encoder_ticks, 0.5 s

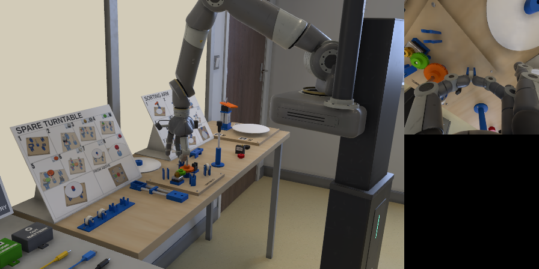R joints -37 55 -28 108 41 35 -2, 549 122 856, 0 0 -100, 84 -54 0, 3, tips 0 -15 158, 30 100 175, 0 11 160, -30 95 176. Torso joints 883. Base. Camera -430 1189 1356, 61 -75 -27, -77 -64 3
1628,2675,1735,3275,2511,2444,2030,3,0,-15,158,30,100,175,0,11,160,-30,95,176,883,0,0,2048

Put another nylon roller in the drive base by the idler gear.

1619,2675,1723,3276,2517,2452,2021,13,0,-19,158,30,114,165,0,17,160,-30,112,166,884,0,0,2048
